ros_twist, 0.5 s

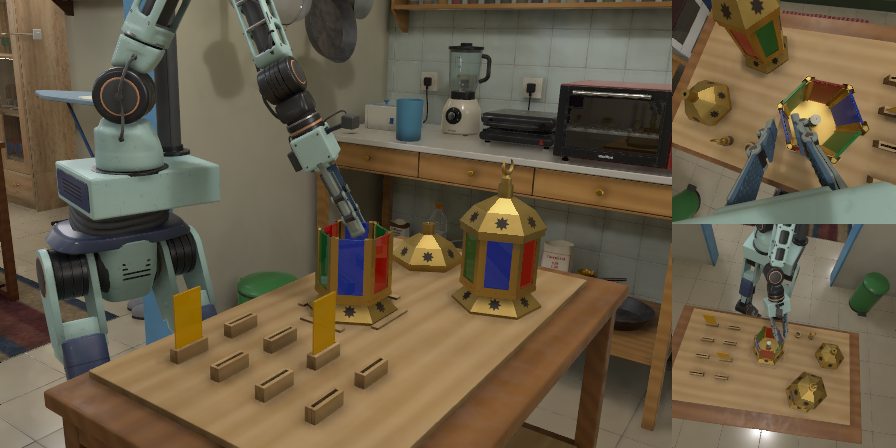R 434 254 157, 34 33 -88, 71 -70 0, 28. Camera 1311 -483 480, -75 60 -28, 62 79 2

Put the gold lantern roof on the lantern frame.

twist: {linear: {x: -0.003, y: 0.017, z: 0.063}, angular: {x: 0.00, y: 0.00, z: 0.00}}
gripper: {position: 0.049}
